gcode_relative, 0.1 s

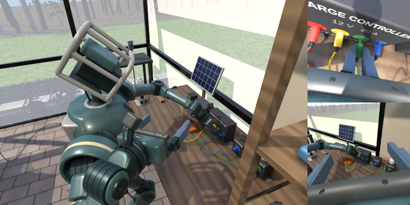R 273 -206 1283, 52 85 -7, 84 -50 18, 110. L 567 254 858, 59 7 -80, 33 -93 17, 13. Base. Camera 265 -578 1575, -4 85 -52, 100 1 -6

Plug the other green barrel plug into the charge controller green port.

T2 G91 G1 X2.4 Y1.1 Z0.0 A0.0 B0.0 C0.0 S0.4
